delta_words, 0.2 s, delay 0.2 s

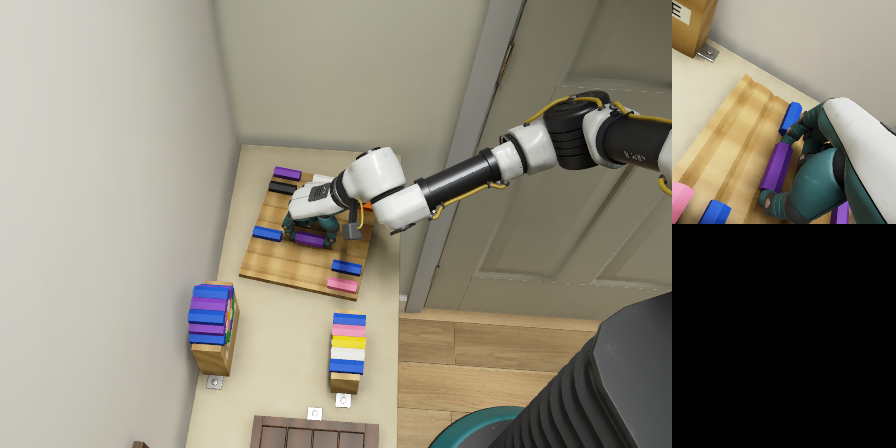R -26 993 595, -2 100 -5, -98 -1 22, 32, tips 15 14 124, 15 78 125, 6 44 71, -9 40 64, -21 39 57. Camera 1040, 2 85 53, 100 -2 0

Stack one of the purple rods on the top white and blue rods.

R right 18 up 41 near 68 ccw 3 close 15t501508499i501493499m500500495r500500496l500500498
